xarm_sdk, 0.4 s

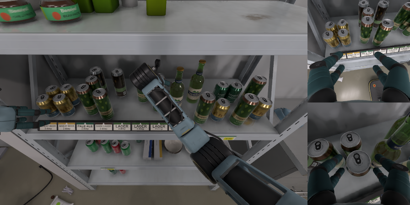R 630 -21 162, 67 -24 -70, -34 -94 0, 72, tips 18 -45 131, 19 44 131, -19 44 131, -19 -44 131. L 419 398 208, 70 -11 -71, -15 -99 1, 71, tips 19 43 131, 19 -44 131, -19 -43 131, -19 44 131. Base. Head 0 45. Camera 135 3 556, 70 0 -71, 0 -100 0
right.set_servo_cartesian([630.0, -20.8, 161.6, -179.9, -45.5, -20.2])
right.set_gripper_position(551)
right.move_thumb(18.5, -44.5, 131.0)
right.move_index(18.6, 44.1, 130.8)
right.move_middle(-18.6, 43.9, 131.0)
right.move_ring(-18.6, -43.8, 131.0)
left.set_servo_cartesian([418.9, 398.2, 208.4, 179.6, -44.7, -8.1])
left.set_gripper_position(539)
left.move_thumb(18.8, 43.3, 130.7)
left.move_index(18.6, -43.7, 131.2)
left.move_middle(-18.6, -43.3, 131.2)
left.move_ring(-18.6, 43.6, 131.2)
base.move(0.0, 0.0, 0.0)
head.move(0.0, 45.1)

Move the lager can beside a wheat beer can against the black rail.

right.set_servo_cartesian([581.4, -63.1, 204.9, -180.3, -52.2, -15.4])
right.set_gripper_position(544)
right.move_thumb(18.9, -43.6, 131.1)
right.move_middle(-18.6, 44.2, 131.0)
right.move_ring(-18.6, -43.9, 131.0)
left.set_servo_cartesian([418.6, 398.0, 208.7, 179.6, -44.7, -8.1])
left.move_thumb(18.8, 43.1, 130.7)
left.move_index(18.6, -43.4, 131.2)
left.move_middle(-18.6, -43.9, 131.3)
left.move_ring(-18.6, 43.3, 131.2)
base.move(0.0, -0.1, 0.0)
head.move(0.0, 45.0)
